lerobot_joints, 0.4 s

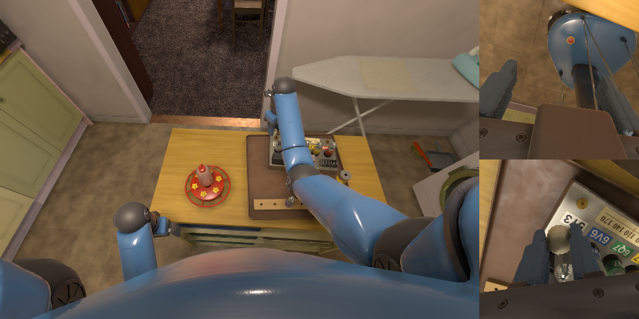R joints -1 34 74 0 -108 151, 626 -207 147, 0 0 -100, 50 -87 0, 27. L joints 8 -28 141 0 -113 -9, 248 241 117, 0 0 -100, 0 -100 0, 94. Torso joints 786. Base. Camera 98 -6 836, 50 -5 -86, -10 -100 0
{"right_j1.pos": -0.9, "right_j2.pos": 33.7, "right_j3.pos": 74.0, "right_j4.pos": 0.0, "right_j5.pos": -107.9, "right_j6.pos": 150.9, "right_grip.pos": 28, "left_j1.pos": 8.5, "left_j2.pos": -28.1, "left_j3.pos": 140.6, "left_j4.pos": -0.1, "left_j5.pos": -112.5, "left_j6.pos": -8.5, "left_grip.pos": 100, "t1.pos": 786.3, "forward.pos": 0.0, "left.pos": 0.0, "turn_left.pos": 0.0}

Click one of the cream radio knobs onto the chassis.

{"right_j1.pos": 1.8, "right_j2.pos": 37.6, "right_j3.pos": 59.5, "right_j4.pos": -0.2, "right_j5.pos": -97.1, "right_j6.pos": 148.1, "right_grip.pos": 1, "left_j1.pos": 8.6, "left_j2.pos": -28.0, "left_j3.pos": 140.5, "left_j4.pos": 0.0, "left_j5.pos": -112.5, "left_j6.pos": -8.7, "left_grip.pos": 100, "t1.pos": 786.3, "forward.pos": 0.1, "left.pos": 0.0, "turn_left.pos": 0.0}
